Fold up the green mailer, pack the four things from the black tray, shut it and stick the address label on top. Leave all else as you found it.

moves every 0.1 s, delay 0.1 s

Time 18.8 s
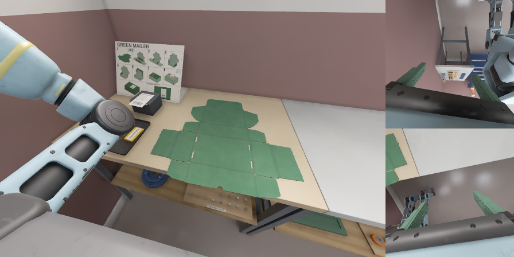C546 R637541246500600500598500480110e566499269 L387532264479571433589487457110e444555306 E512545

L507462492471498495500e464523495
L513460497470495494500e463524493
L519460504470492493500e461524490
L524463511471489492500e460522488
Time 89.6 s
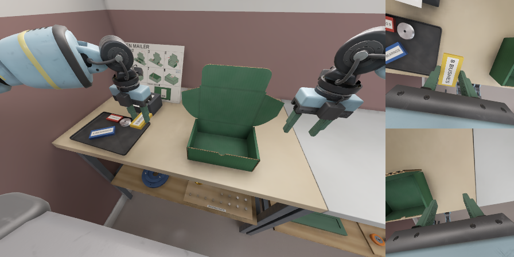C546 R579571313502600501598498481062e621519248 L457577333500600500596500473044e391522293 E512545

L560500482500494500500e540489518
L562501489500497499500e547493519
L563501495500499499500e553495518
L563501498e557497515
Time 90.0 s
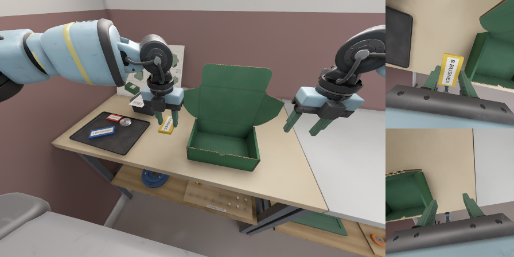C546 R579570313502600501598498481062e621519248 L480577328500600500598500479044e406518299 E512545

L564499499500499499500e559498511
L563500499e559502507
L563501499e561502502
L563501499
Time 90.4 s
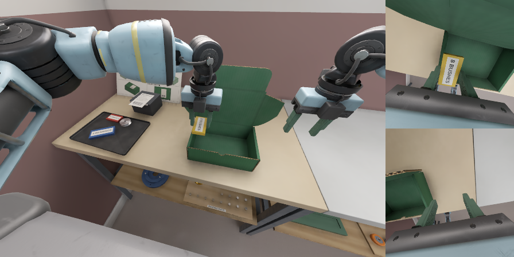C546 R579571313502600501598498481062e621519248 L508577327500600499598500480044e432518304 E512545

L563500500
L560504500
L553510500500499500500
L537523500
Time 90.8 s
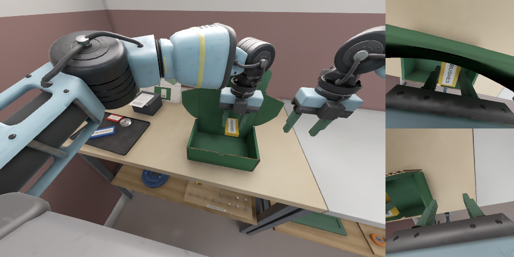C546 R579571313502600501598498481062e621519248 L535578327500600499598500480044e460521301 E512545

L521537501
L508548502
L501551501
L499542500
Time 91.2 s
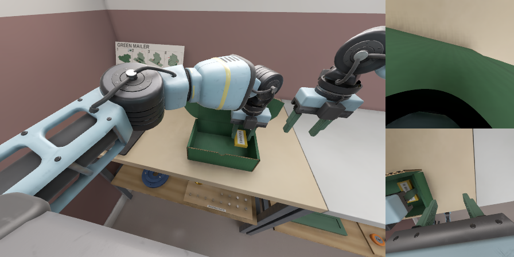C546 R579571313502600501598498481062e621519248 L544598327500600499598500481044e473535298 E512545

L500528500501500500511
L500514500
hold
hold
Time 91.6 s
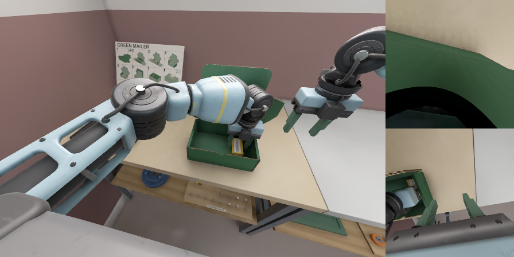C546 R579571313502600501598498481062e621519248 L543606327500600500598500481055e473539298 E512545

L500500500
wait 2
L498479501
L496457501e493472500
L492445501
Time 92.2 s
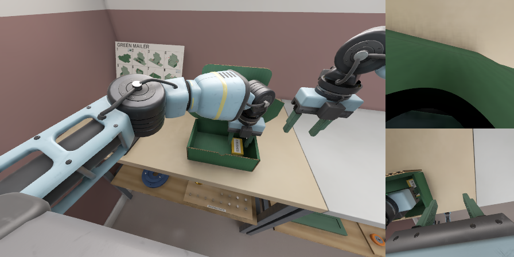C546 R579571313502600501598498481062e621519248 L543599327500600500598500481055e473537298 E512545

L488445501500500500503
L476458501499496500500
L463473500499491500500
L448487500500487500500
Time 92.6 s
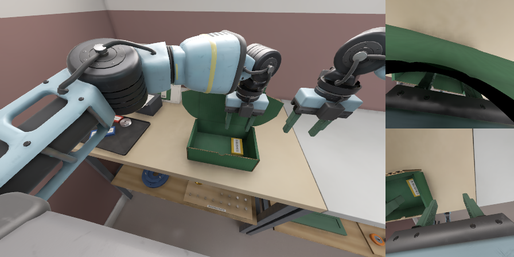C546 R579571313502600501598498481062e621519248 L532578328500600500599500487058e460522301 E512545

L437496499500485500504e435484510
L432500499500484501500
L433500499499484501500
L434499499499484500500
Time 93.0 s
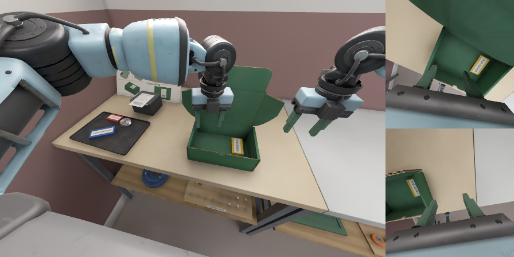C546 R579571313502600501598498481062e621519248 L508576327500600501600500507062e438516303 E512545

L433500499499484500504
L433500499500484500500e439498485
L433501499500484501503e441499480
L433500500499484501500e444503477
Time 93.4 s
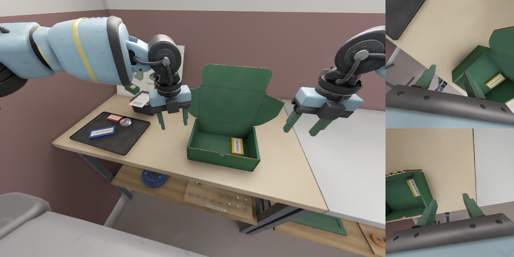C546 R579571313502600501598498481062e621519248 L479576326501600501595499531069e410515299 E512545

R500500500 L433501501499482501500e447506474
L434505505500475501500
L436509510500468500500
L438513516499460500500
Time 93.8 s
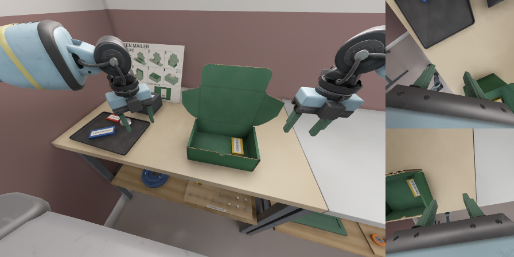C546 R579571313502600501598498481062e621519248 L450577327500600501579499561069e387518288 E512545

L438515520499456501500e472513478
L439516520500456501500e477511480
L439515520501457501500e480511481
L441515520500460500500
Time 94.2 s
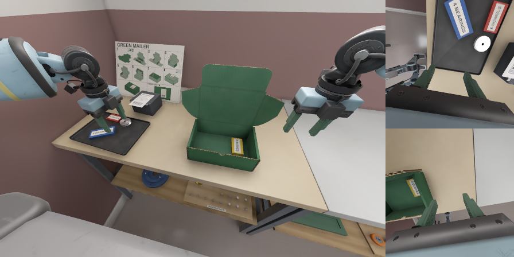C546 R579571313502600501598498481062e621519248 L422584335500600500526500597069e373525278 E512545

L443515520500463500500
L453513516500470501500
L465509512500477501500
L482504506501488500500
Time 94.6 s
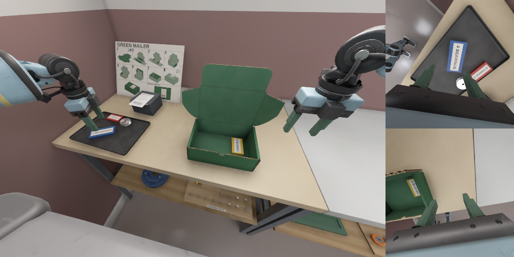C546 R579570313502600501598498481062e621519248 L400590342500600499474501597069e368529273 E512545

L495501502
L500500500500500501500
L501500500
hold
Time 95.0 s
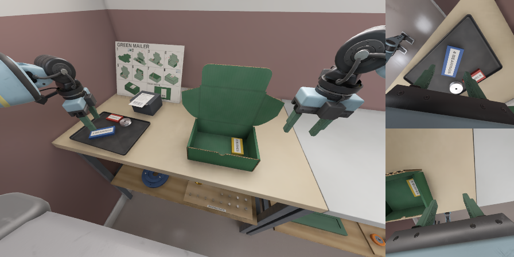C546 R579570313502600501598498481062e621519248 L397590343500600500468500595069e367530272 E512545

hold
L499519502500501499497
L498537504
L498538503e503506505
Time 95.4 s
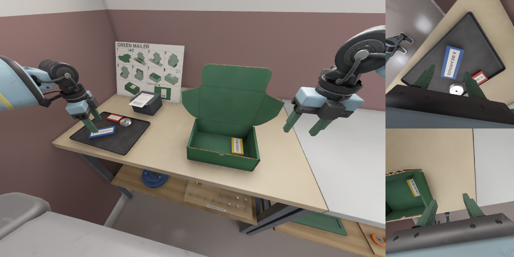C546 R579570313502600501598498481062e621519248 L396596344500600500469501595065e367531273 E512545

L499527502
L500514501
hold
L500500500
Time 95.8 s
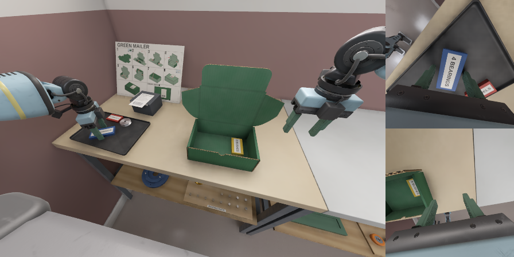C546 R579571313502600501598498481062e621519248 L396606345500600500469500595066e369534275 E512545

L500500500501500500475
hold
L500500500500500500500
hold
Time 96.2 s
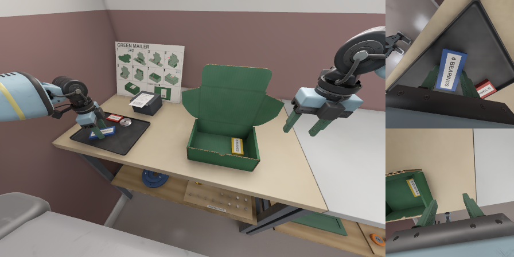C546 R579571313502600501598498481062e621519248 L396607345500600501469500595049e368534275 E512545

L500497500
L500484500
L500472500
L500479499
